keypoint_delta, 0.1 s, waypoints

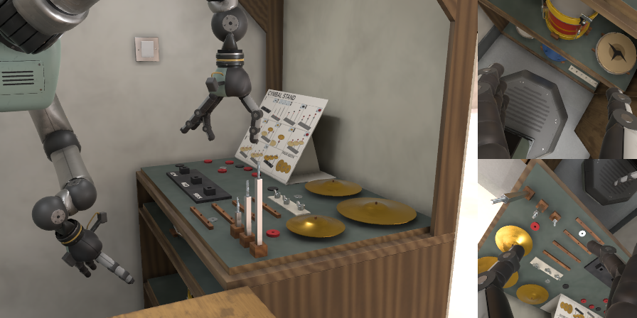R -19 190 998, 0 100 0, -94 0 34, 82, tips 0 -54 145, 23 102 130, 0 46 147, -23 101 130. L -333 554 1067, 39 83 41, 79 -7 -61, 126, tips 0 76 145, 23 -74 147, 0 -74 147, -23 -74 147. Base. Camera 1254, 0 24 97, 100 1 0

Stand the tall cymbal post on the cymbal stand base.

R509505486480500517517499484t500515491i500502499m500491491r500502499 L500499501501499498501503498
